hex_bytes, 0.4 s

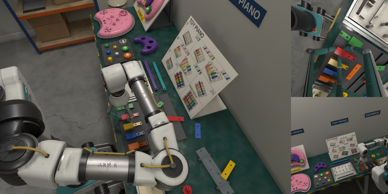R -138 791 447, 0 100 0, 96 0 27, 30, tips 0 -21 199, 19 11 199, -18 10 199. Base. Camera 812, -4 82 58, 100 5 0

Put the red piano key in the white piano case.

97A7F85EA800800800E9D800800800800800800800800800800800800
